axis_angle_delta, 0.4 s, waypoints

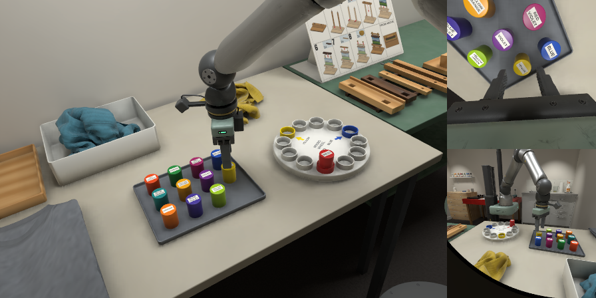R 423 -450 842, -1 0 -100, -49 -87 0, 50. Base. Camera 715 156 1361, -34 -73 -60, -87 48 -9

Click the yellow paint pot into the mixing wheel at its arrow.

position: -0.1 -0.1 -4.2; rotation: -0.65 -0.75 -0.12 0.3
base: 0.0 0.0 0.0
